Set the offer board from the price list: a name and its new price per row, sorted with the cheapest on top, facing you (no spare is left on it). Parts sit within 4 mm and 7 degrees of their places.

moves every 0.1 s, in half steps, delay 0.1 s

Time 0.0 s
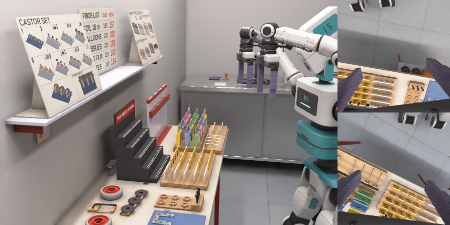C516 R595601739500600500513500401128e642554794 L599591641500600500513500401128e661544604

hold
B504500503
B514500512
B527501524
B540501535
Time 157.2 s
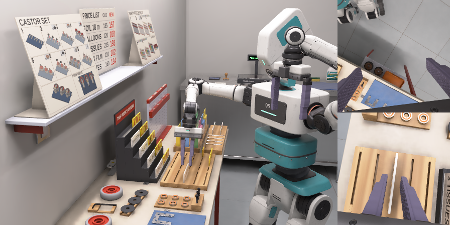C516 R517679661492593464402500520026e533606759 L603591572500600500546500411128e668559560

R498500501
hold
hold
hold
R500520500
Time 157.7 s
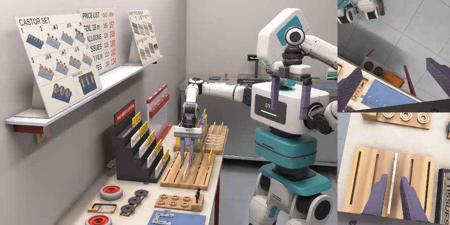C516 R517679661492593464402500520026e533606759 L603591572500600500546500411128e668559560

R500540500
R500542500
R500532500
R500518500
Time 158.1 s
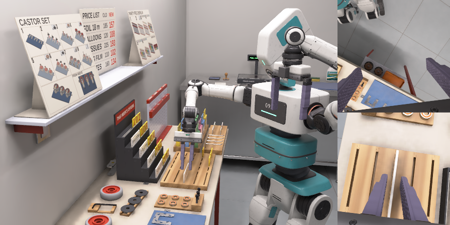C516 R517687661492593464402500520026e533609758 L603591572500600500546500411128e668559560

hold
hold
R500500500498500501474
hold
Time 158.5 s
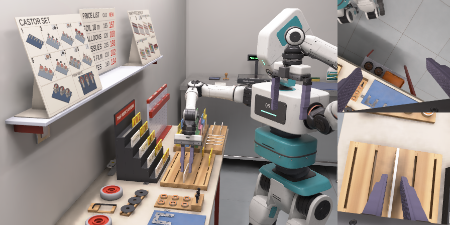C516 R517688661492593463402500520026e533610758 L603591572500600500546500411128e668559560

hold
hold
hold
hold
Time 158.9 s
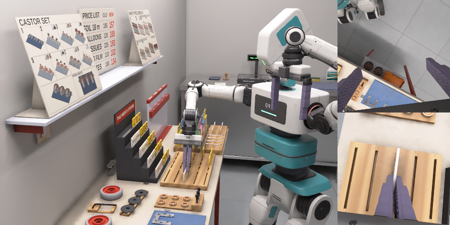C516 R517688661492593463402500520004e533610758 L603591572500600500546500411128e668559560

hold
hold
R498476501
R498450501
R494426500
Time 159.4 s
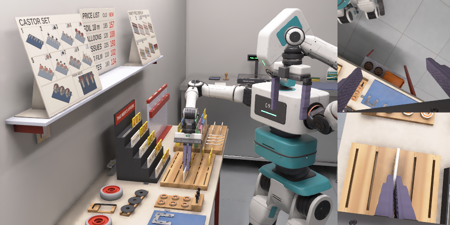C516 R517683661492593463402500520004e534608759 L603591572500600500546500411128e668559560

R488410502
R475404507503498501500e504460499
R459408511503500503500
R442418515502500506500
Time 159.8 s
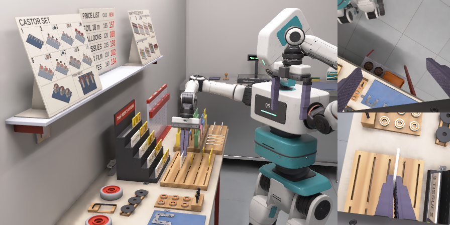C516 R511662662491593464402498520004e535601760 L603591572500600500546500411128e668559560

R429430520502500506500
R421436523504500505500
R419440524505500507500
R417442525503500507500
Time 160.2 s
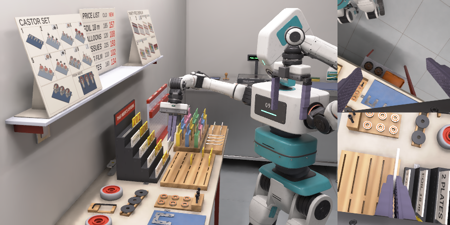C516 R494648667487593466402494520004e534597758 L603591572500600500546500411128e668559560

R416444527503502507500
R412446529503502507500
R411452525503500507500
R407464524503500507500
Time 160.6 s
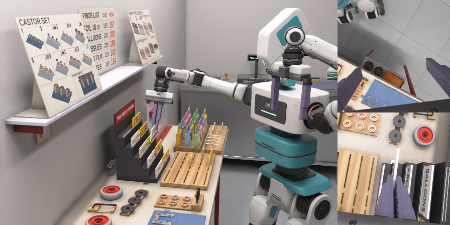C516 R475636673483593468402489519004e532593751 L603591572500600500546500411128e668559560

R402476524
R404490523501502504500
R410502521501502504500
R429510520
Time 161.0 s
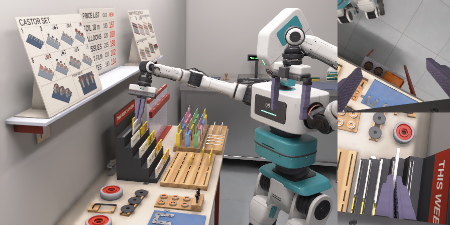C516 R455633679482593468403488519004e529592737 L603591572500600500546500411128e668559560

R451512516
R474508510
hold
R498500501501500502500
